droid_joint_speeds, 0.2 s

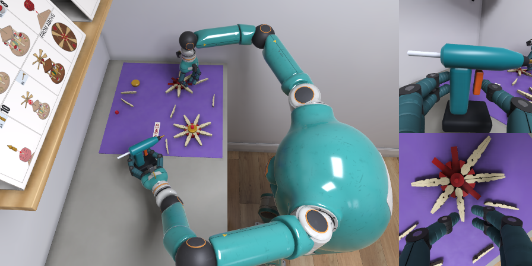R joints 100 87 -68 85 -83 90 -29, 550 -417 50, 2 -1 -100, -62 -79 0, 19, tips 0 -18 145, 12 17 147, -12 18 146. L joints 133 61 -130 111 -54 -42 -109, 630 28 115, 67 -74 -8, -74 -67 -1, 46, tips 0 32 146, 12 -31 147, -12 -31 147. Torso joints 382. Base. Camera 311 537 1067, 11 -56 -82, -98 -19 -1

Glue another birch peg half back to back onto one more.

[-0.15, 0.31, 0.12, 0.16, 0.08, 0.01, -1.72, 0.86, 0.000, 0.000, 0.000, 0.000, 0.000, 0.000, 0.000, 0.000, 0.000, 0.00, 0.00, 0.00, 0.00, -0.01, 0.00, 0.00, 0.75, 0.000, 0.000, 0.000, 0.000, 0.000, 0.000, 0.000, 0.000, 0.000, 0.000, 0.000, 0.000, 0.00]
